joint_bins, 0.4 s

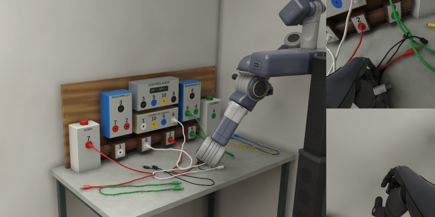R joints -4 112 -128 88 81 -115 161, 496 -146 298, 33 -44 -84, 14 -85 50, 13, tips 17 27 106, 17 67 107, 6 43 74, -10 40 66, -21 39 59. L joints 93 35 -126 101 -1 -47 79, 442 187 1, 15 -32 -93, -91 -42 0, 27, tips 16 -18 107, 16 -76 108, 6 -44 74, -10 -40 66, -21 -39 60. Torso joints 644. Base. Camera -1180 1073 769, 90 -35 -26, -36 -93 1

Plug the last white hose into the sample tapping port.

128 128 128 128 128 128 128 35 128 128 128 128 128 128 128 128 128 128 128 128 128 128 128 124 131 128 126 127 130 134 58 128 125 128 128 126 128 128 128 128 128 128 128 128 128 128 128 128 128 128
